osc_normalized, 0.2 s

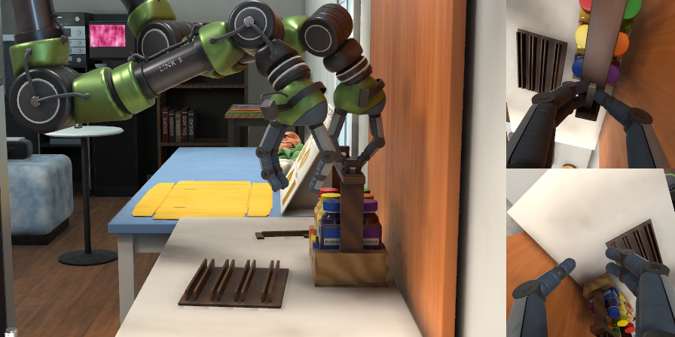R 513 -302 222, -1 2 -100, -87 50 2, 41, tips 0 -30 146, 12 28 147, -12 28 147. L 617 -75 220, -10 5 -99, 99 9 -9, 5, tips 0 11 145, 12 -9 147, -12 -12 146. Base. Camera 475 -1487 425, -2 99 -15, 100 2 0

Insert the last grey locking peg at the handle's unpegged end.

[0.000, 0.000, 0.000, 0.000, 0.000, 0.000, 0.35, 0.000, 0.000, 0.000, 0.000, 0.000, 0.000, 0.000, 0.000, 0.000, 0.000, 0.000, 0.000, 0.000, 0.000, 0.000, 1.00, 0.000, 0.017, 0.008, 0.000, -0.015, 0.009, 0.000, -0.012, 0.006, 0.000, 0.000, 0.000]
